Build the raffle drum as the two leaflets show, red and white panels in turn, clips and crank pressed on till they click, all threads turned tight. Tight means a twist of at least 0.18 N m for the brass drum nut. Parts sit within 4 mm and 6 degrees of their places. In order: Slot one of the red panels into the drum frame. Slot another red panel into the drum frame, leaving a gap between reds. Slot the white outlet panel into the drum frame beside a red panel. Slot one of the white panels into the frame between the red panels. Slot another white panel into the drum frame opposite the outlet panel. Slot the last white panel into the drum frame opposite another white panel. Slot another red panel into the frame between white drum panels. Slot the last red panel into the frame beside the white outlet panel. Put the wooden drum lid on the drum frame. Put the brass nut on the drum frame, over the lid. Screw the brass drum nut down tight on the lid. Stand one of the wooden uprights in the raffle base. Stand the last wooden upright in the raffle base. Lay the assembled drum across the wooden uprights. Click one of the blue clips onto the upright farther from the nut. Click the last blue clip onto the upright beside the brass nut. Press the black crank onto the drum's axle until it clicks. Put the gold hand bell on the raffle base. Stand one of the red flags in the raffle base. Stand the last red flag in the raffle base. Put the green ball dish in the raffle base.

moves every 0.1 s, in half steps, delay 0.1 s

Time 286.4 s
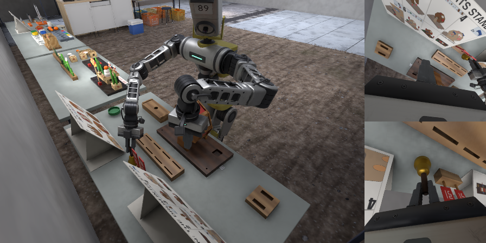C539 R435678415491591459598500479016e438616509 L504618367500600501412500548000e565585396

hold
hold
R508476511502488502500
R518450523507476503500
R532436545511460504500
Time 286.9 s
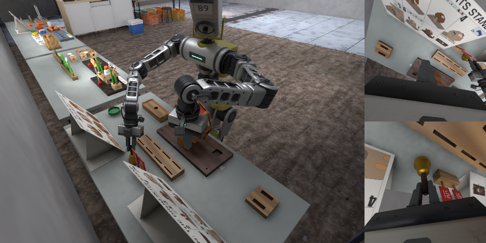C539 R436675416493591460599501485016e437615509 L504618366500600501412500548000e565585396

R548436569515446504500e460460541
R560446587515438504500e460462550
R568458598515434504500
R573468603514432502500
